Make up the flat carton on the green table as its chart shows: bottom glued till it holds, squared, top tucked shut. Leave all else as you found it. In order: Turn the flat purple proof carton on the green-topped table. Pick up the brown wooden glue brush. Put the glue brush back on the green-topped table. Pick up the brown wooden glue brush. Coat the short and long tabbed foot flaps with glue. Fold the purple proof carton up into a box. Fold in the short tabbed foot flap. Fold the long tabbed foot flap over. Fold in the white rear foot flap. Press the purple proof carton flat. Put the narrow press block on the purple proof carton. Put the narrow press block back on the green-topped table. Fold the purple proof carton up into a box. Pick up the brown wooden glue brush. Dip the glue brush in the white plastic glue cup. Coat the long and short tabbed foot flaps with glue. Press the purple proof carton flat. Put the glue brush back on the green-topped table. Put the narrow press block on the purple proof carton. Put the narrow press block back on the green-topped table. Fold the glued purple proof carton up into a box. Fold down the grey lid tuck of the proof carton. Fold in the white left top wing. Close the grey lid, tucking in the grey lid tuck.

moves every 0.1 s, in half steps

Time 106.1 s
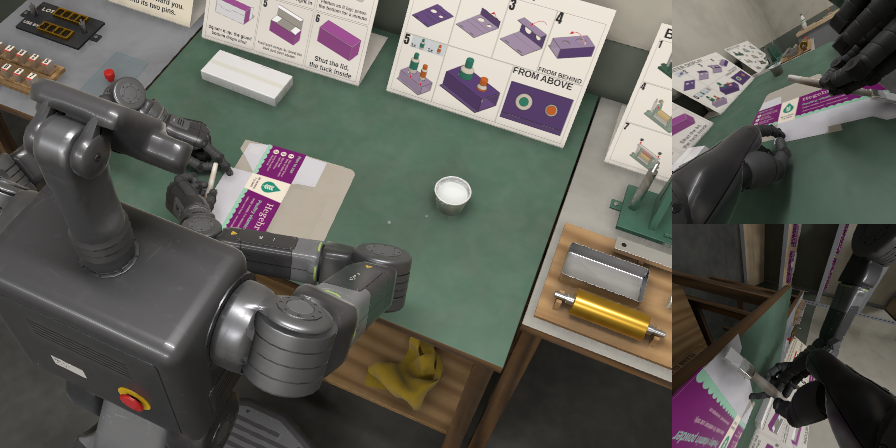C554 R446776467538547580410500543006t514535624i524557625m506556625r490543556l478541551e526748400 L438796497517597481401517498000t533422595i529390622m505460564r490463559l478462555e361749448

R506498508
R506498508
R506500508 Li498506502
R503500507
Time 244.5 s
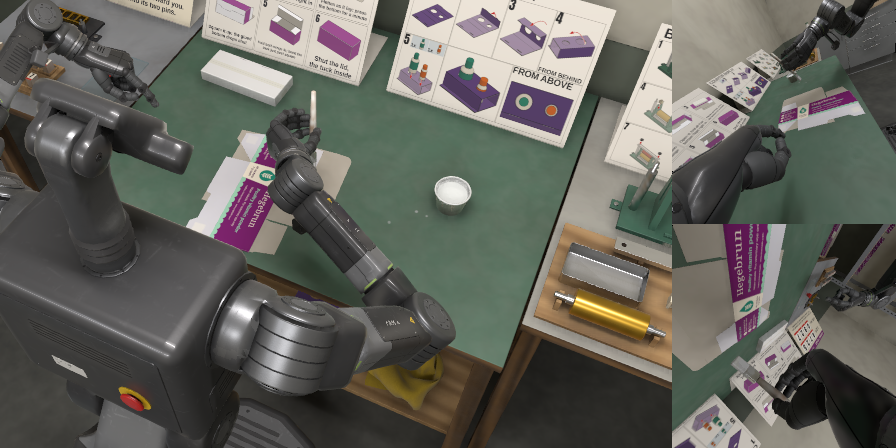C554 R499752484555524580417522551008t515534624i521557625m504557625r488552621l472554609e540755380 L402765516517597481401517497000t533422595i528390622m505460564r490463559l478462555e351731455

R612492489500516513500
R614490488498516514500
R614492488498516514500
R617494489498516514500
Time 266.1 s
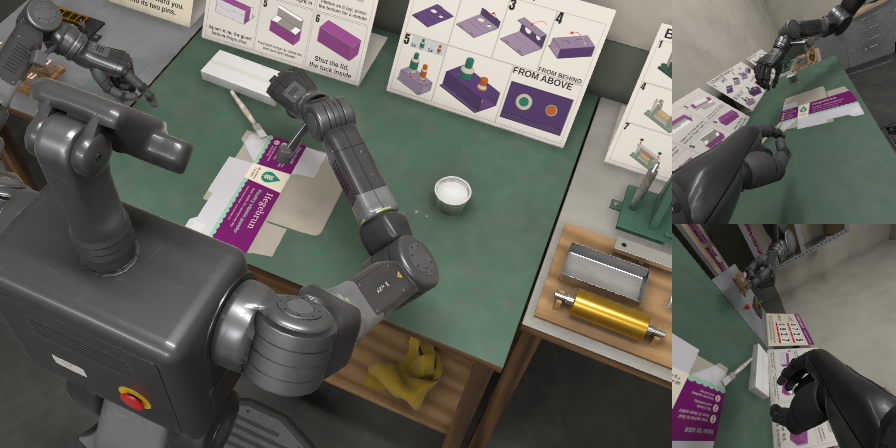C554 R487758509500582557430460558028t515526624i521568625m504568626r487569622l473571609e534743399 L402765516517597481401517497000t533422595i528390622m505460564r490463559l478462555e351731455

R532490489483516535500
R532488489485516534500
R528490489485514529500
R518492491491508518500
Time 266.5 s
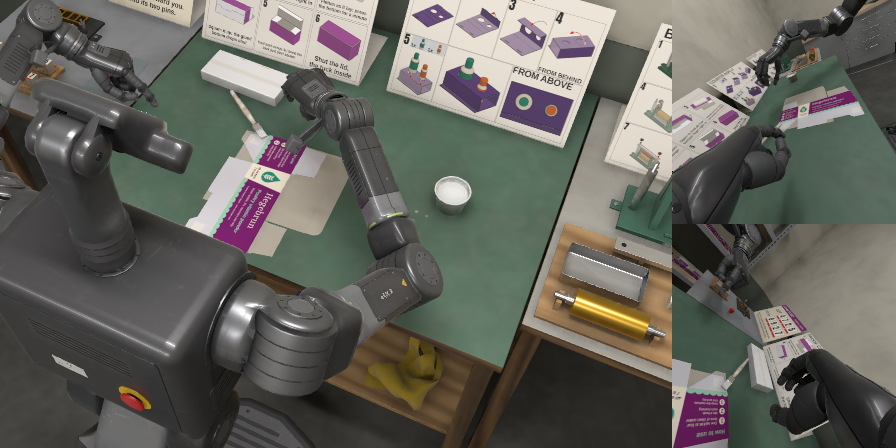C554 R492757507488586549445453569028t515526624i521568625m504568626r487569622l473571609e536745397 L402765516517597481401517497000t533422595i528390622m505460564r490463559l478462555e351731455

hold
hold
hold
hold
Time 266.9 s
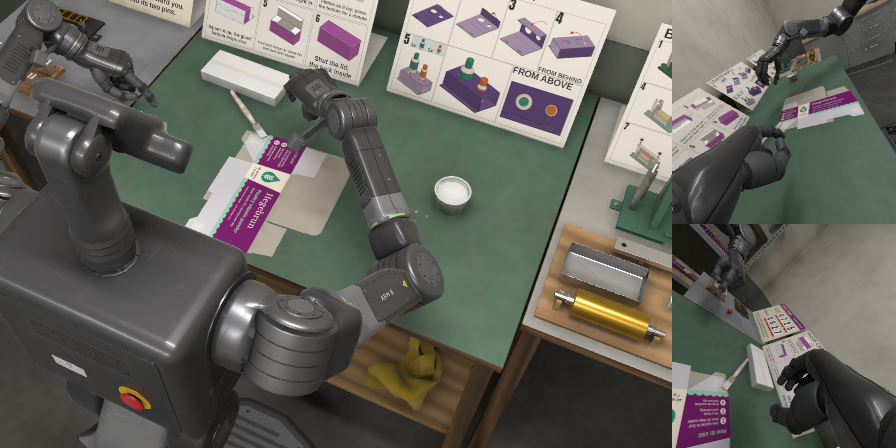C554 R492757507487587548446453570028t515526624i521568625m504568626r487569622l473571609e536745396 L402765516517597480401517497000t533422595i528390622m505460564r490463559l478462555e351731455

Lt499509511i499501500m500501506r500500502
Lt495537528i496502501m500496531r500503517l501504508
Lt490563530i494503502m499474553r498484551l501500533
Lt487567519i494505503m499441551r496453560l497471551
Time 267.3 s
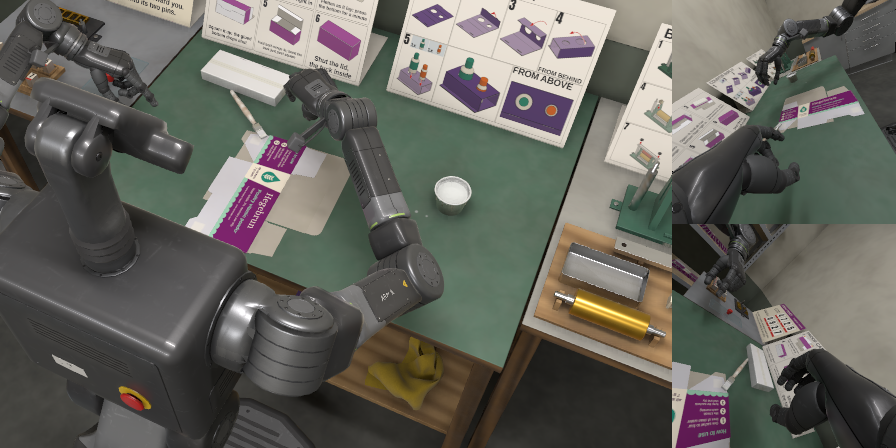C554 R492757507487587548446453570028t515526624i521568625m504568626r487569622l473571609e536745396 L402765516517597481401517497033t526468625i524392623m505447609r490460597l481467578e351731455

Lt488548504i496505502m499446529r497430540l492433538
Lt491531496i498501500r499445511l493436513
Lt495517496m500483500l499467496
R501498497 Lm500489499r501491498l500490495
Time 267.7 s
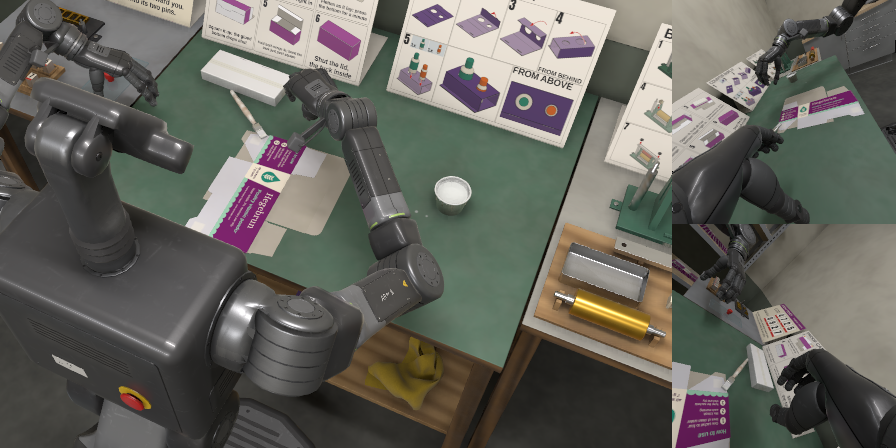C554 R492757507487587548446453570028t515526624i521568625m504568626r487569622l473571609e536745396 L402765516517597480401517497096t515510624i521395624m504398626r487395622l473403606e351731455

Rt501500500i500502500 Li500500501m500493499l500494497
Rt521505500i500512501m500508502r500502500 Lr500499500l499495497
Rt543527490i502542495m499528504r500512502l498507500 Li501500500l499495497
Rt549547474i504563480m500558495r497543498l494520498
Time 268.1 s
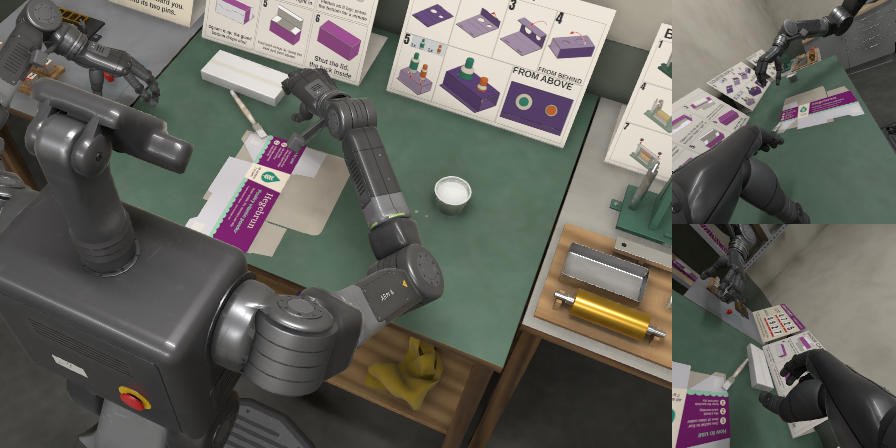C554 R492757507487587548446453570038t548540621i523597625m504588630r487577623l471575609e536745396 L402765516517597481401517497096t515512623i521397625m504394625r488393621l472397603e351731455

Rt529560459i505557473m500569479r496558488l490538488 Li500498499l500499500
Rt496556458i503528482m501548479r496553479l490540480
Rt486534473i501509491l494528481 Ll501500500
Rt493510492i500503496m500508492l499508494 Ll500499500
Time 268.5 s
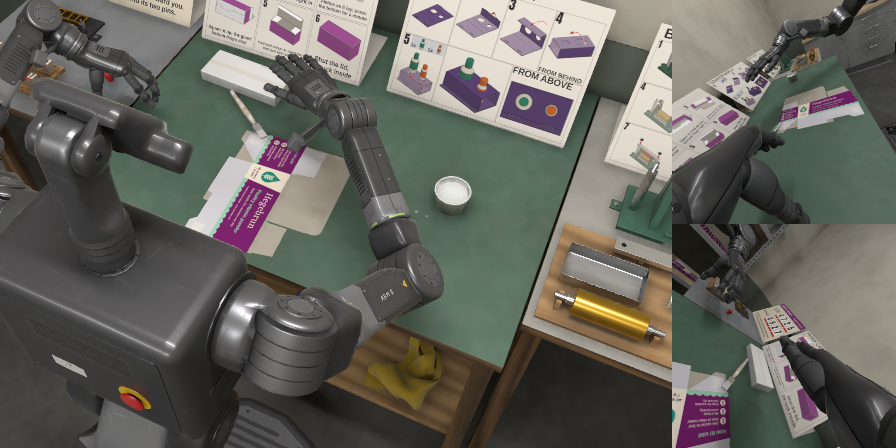C554 R492757507487587548446453570026t559602575i526639602m504647609r482638605l461619590e536745396 L402765516517597481401517497096t515512623i521398625m504394625r487393621l472397603e351731455

Rt498498504i501498502m500490507l500501499
Rt495490512i502486512m500438518r502467517l502485510
Rt485485516i503479516m501398490r506415505l508447512
Rt477483513i502476515m501412448r507404462l515423484
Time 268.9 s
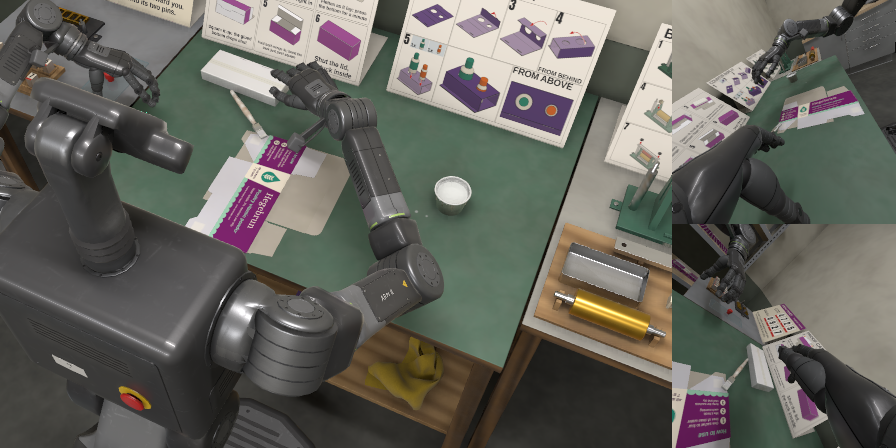C554 R492757507487587548446453570000t549589590i529623614m504561614r487574618l466580605e536745396 L402765516517597480401517497096t515512623i521398626m504394625r487393621l472396602e351731455

Rt480488507r505440438l513440457
Rt488492504i500490505l511475457
Rt495497501l503498476
Rt499497501m500501494r500500496
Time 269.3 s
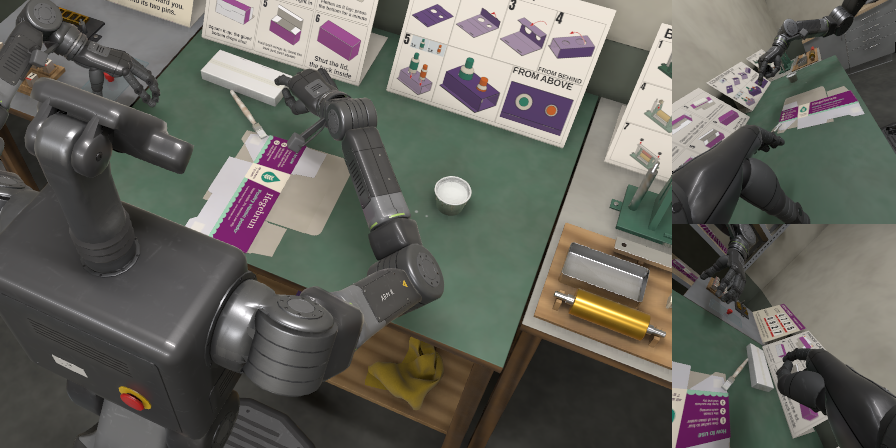C554 R492757507487587548446453570000t532580595i529610621m505539569r490538559l478537557e536745396 L402765516517597481401517497096t515512623i521398626m504394625r487393621l472396602e351731455

R503504488498504501500l500500498 L512498501501496502500t500497501i500501500m500504500r500504500l500502502
R510522455488512503500t500498500l500500498 L548500513503488505500t500491501i500507500m500510500r500510500l500507504
R517540423481522507500 L584502522506478508500t500489501i500508499m500513500r500512500l501508504
R523550405477528507500 L607502529508474512500t500488500i500506499m500512500r500512500l501509504
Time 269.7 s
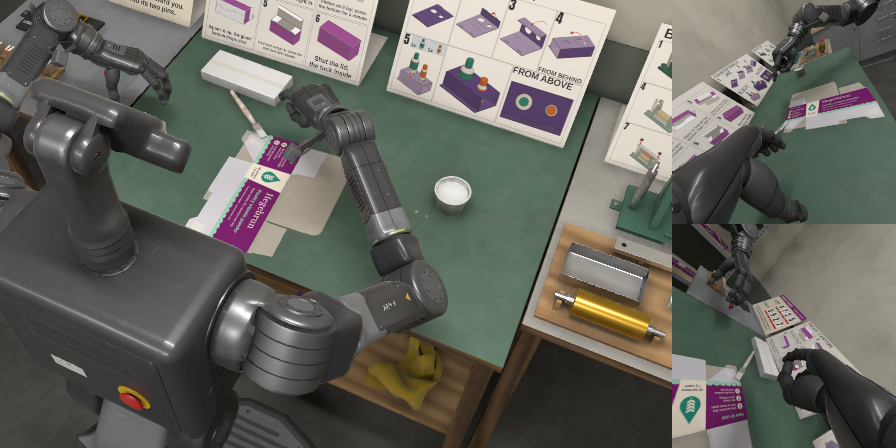C554 R494762498489590542454458578000t532578595i529610621m505540564r490538559l478537554e538749391 L412766520515598484402513488080t515502625i521407626m504405625r488405622l472403606e354732456

R524550402475528508500 L608502531510472511500t500489500i500508499m500512500r500512500l500509503
R521550404475528508500 L607502533510472511500t500488500i500512500m500512500r500512500l500507503
R519552405475528508500 L605504534510472511500t500487500i500511500m500512500r500512500l500510501
R519552405475530508500 L608504533508472512500t500489500i500512500m500512500r500512500l500513500
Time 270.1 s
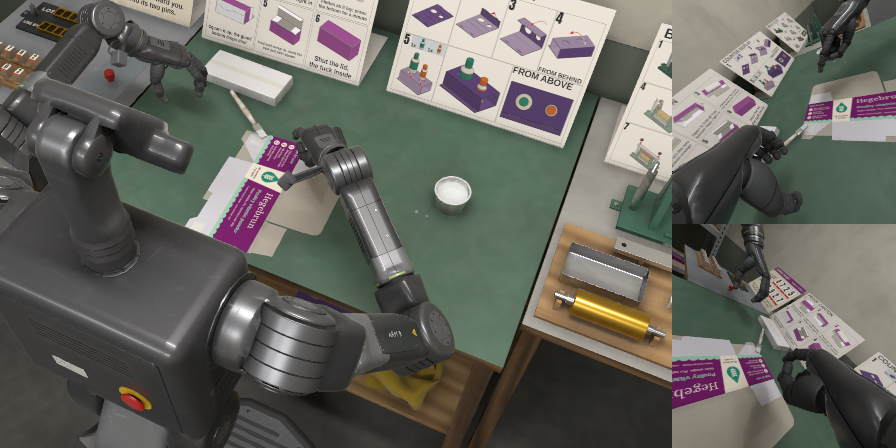C554 R498772479491595529472469591000t532578595i529609621m505540564r490538559l478537554e540757377 L432768527510599491404507471052t515487624i521420625m504420625r488420622l473416610e364734460

R521556408475528508500 L608504533508470512500t500490500i500512500m500512500r500512500l500511500
R516570426478522506500 L608504533510470511500t500491500i500512500m500512500r500512500l500510500
R511582448484514503500 L606506532510472511500t500491500i500505500m500505500r500505500l500505500
R505580473 L601518532510474511500t500492500i500505500m500504500r500504500l500504500
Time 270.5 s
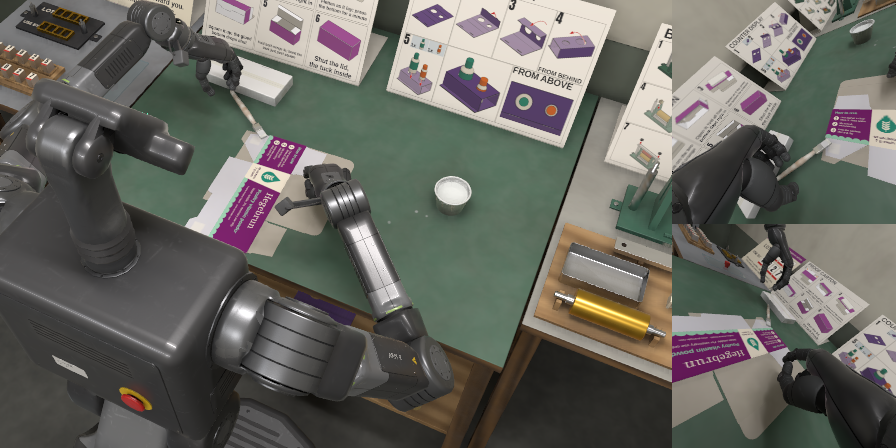C554 R501786467491598519486480597000t532578595i529609621m505540564r490538559l478537554e539762365 L452769533503600497411501454029t515476625i521431626m504432625r488432622l472427609e379733465

R504568489 L586538528507476510500t501495499i500505499r500502500l500505500
R501550497500500500500 L554570516505484506500t500501500i500501500m500501500r500501500l500501500
R498534496 L525582506t500497500i500502500m500501500r500501500l500503500
R499518494 L504562498t501485496i500507498m500504498
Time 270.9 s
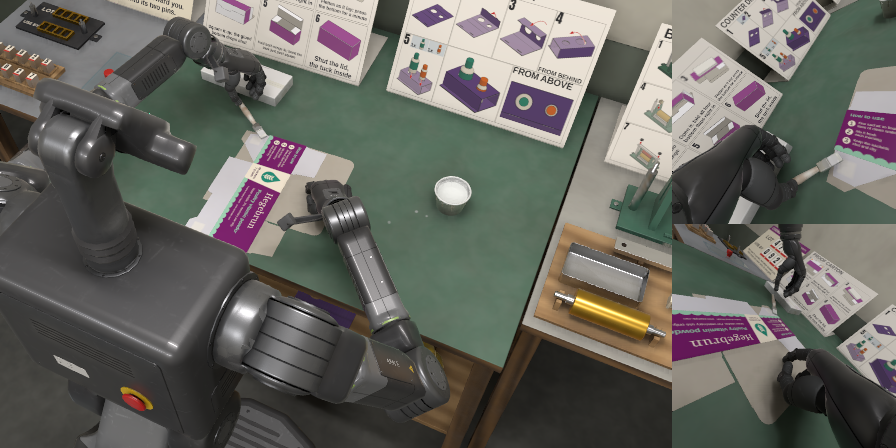C554 R501795466491598518486481597000t532578595i529609621m505540564r490538559l478537554e537765361 L461782537500600499415499447022t515472624i521435625m504434625r488434622l472431609e391735465

R500510491 Lt500498500i501500500m500501500
R503506492
R503506492 Li500496501
hold
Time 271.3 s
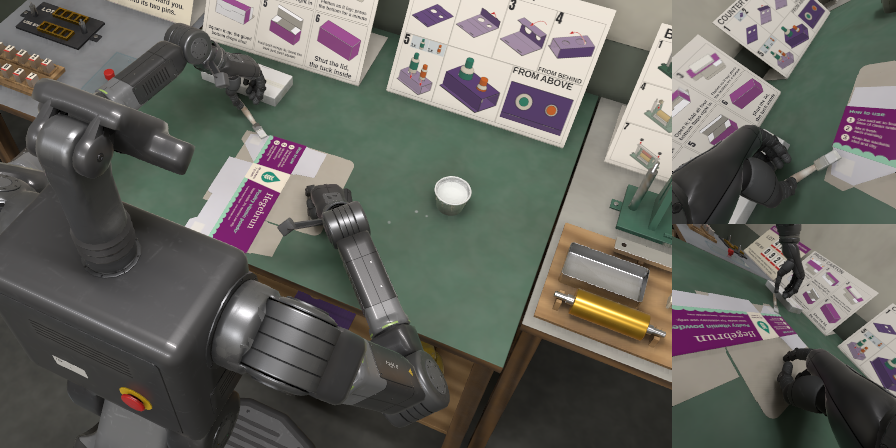C554 R501797465491598519486480597000t532578595i530612620m505540564r490538559l478537554e537765360 L461783536500600500415500447021t515471624i521435625m504435625r488434622l472432609e392736465

Ri499498501
R501502497i499497502 Lt500501500
Ri499496502 L499498498
hold
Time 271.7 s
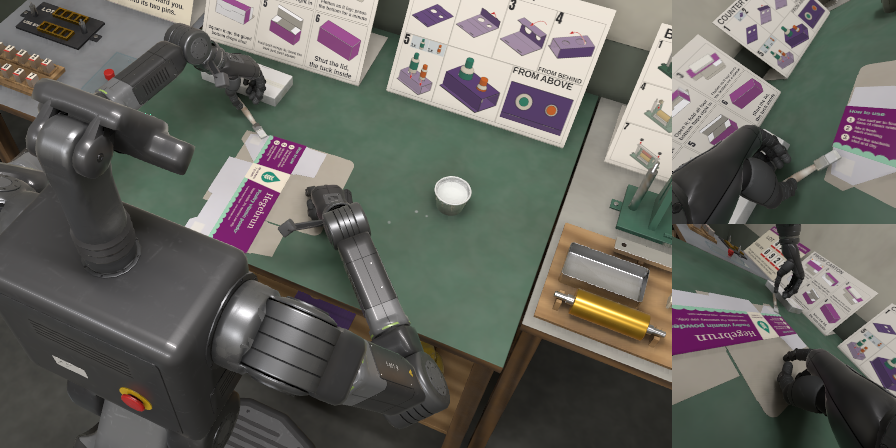C554 R501797465491598519486480597000t532578595i530613621m505540564r490538559l478537554e537765359 L461783536500600500415500447022t515472624i521435625m504435625r488434622l472432609e392736465

Ri499497501
Ri498496501
Ri498495502 L500498500
Ri498494502
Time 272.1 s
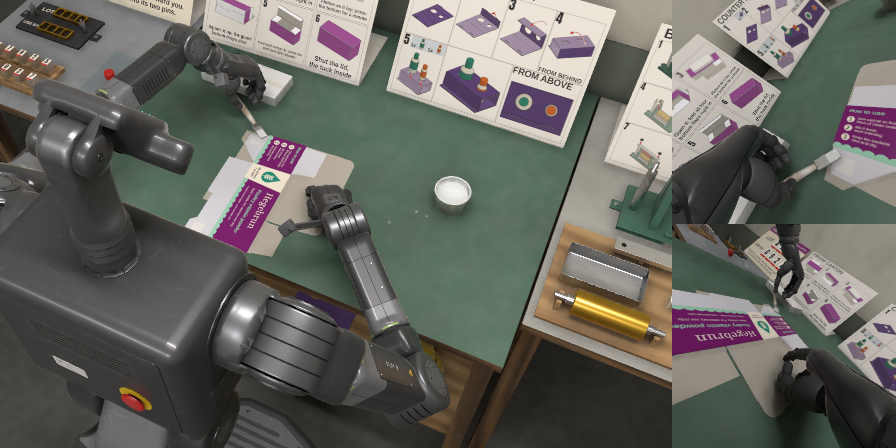C554 R501797465491598519486480597000t532578595i529612620m505540564r490538559l478537554e537765359 L461783537500600500415500447022t515472624i521435625m504435625r488434622l472432609e392736465

Ri498493502
hold
hold
Ri499493503
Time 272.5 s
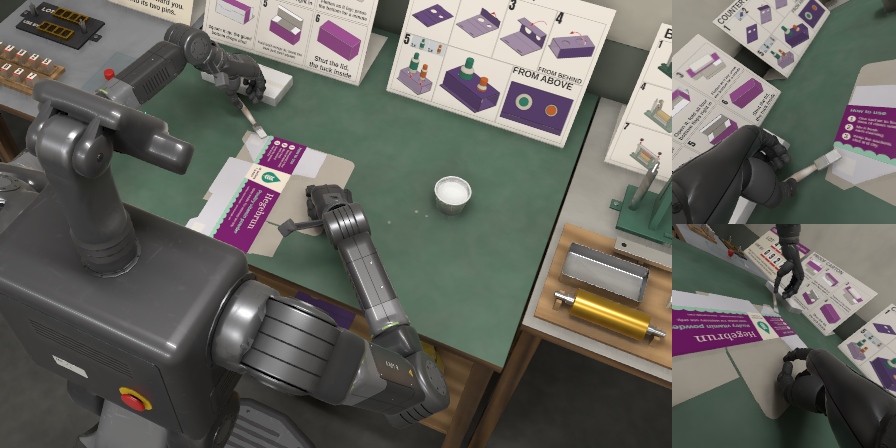C554 R501797465491598519486480597000t532578595i529611621m505540564r490538559l478537554e537765359 L461783537500600500415500447022t515472624i521435625m504435625r488434622l472432609e392736465

hold
L499498498
L497504499
L496514500500502500500
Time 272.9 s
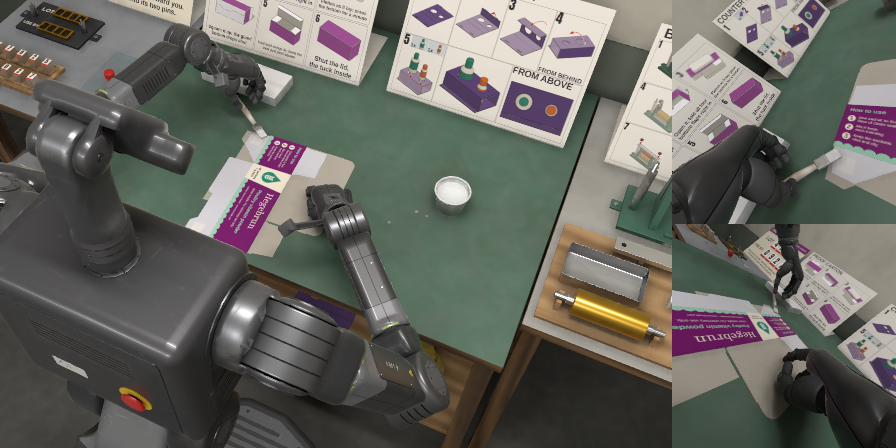C554 R501797465491598519486480597000t532578595i529610621m505540564r490538559l478537554e537765359 L461784537500600500415500447022t515472624i521435625m504435625r488434622l472432609e392736465

L494520501
Ri499493502 L496522500500504500500
L496518500
L497516499
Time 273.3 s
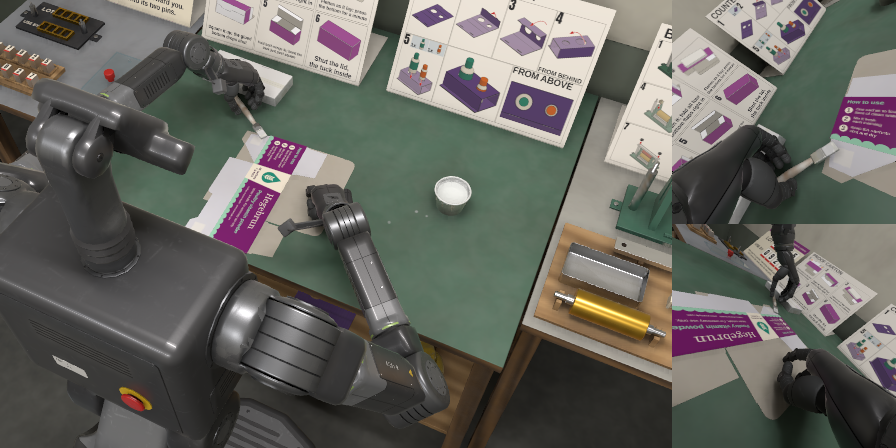C554 R501797465491598519486480597000t532578595i529610621m505540564r490538559l478537554e537765359 L460788537500600500414500448022t515472624i521435625m504435625r488434622l472432609e393737464

L500512500
L502510499
L501510497
L501510497
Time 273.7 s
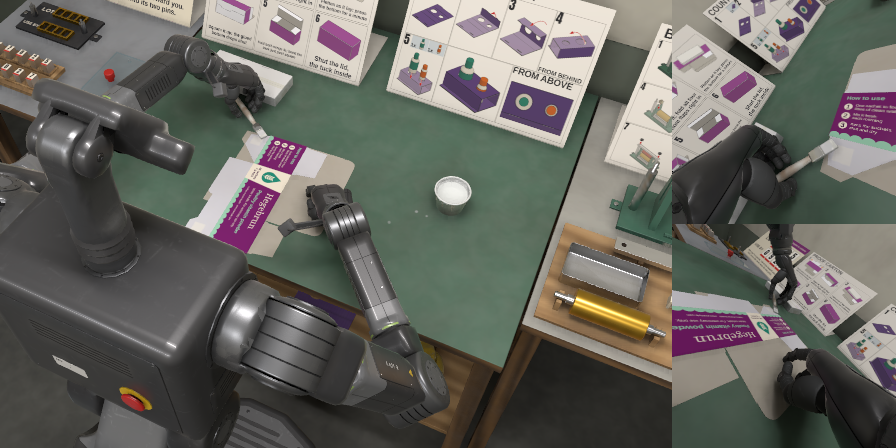C554 R501797465491598519486480597000t532578595i529610621m505540564r490538559l478537554e537765359 L460791537500600500414500448022t515472624i521435625m504435625r488434622l472432609e394738464

L499508498
hold
hold
Lt500496500i500503500m500504500r500504500l500504500
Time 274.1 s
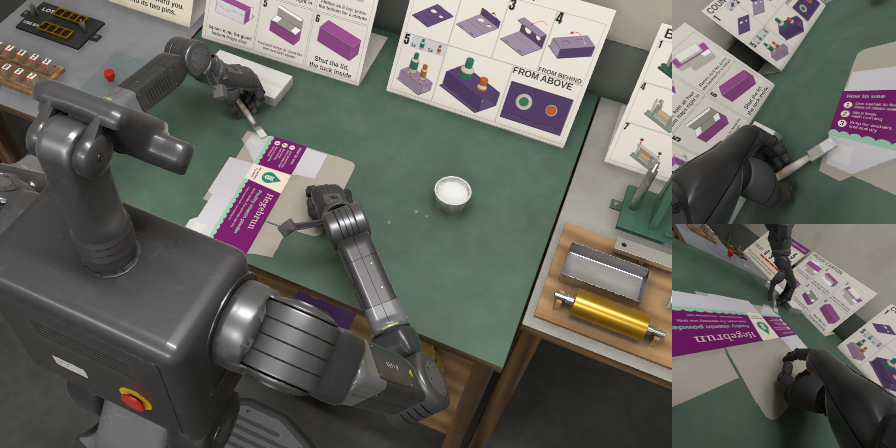C554 R501797465491598519486480597000t532578595i529610621m505540564r490538559l478537554e537765359 L460792537500600500414500448022t515472624i521435625m504435625r488434622l472432609e394738464

Li500504500m500505500r500505500l500505500
Lt500495500i500504500m500505500r500505500l500506500
Lt500495500i500504500m500505500r500505500l500506500
Ri499493503 Lt500495500i500504500m500505500r500505500l500506500
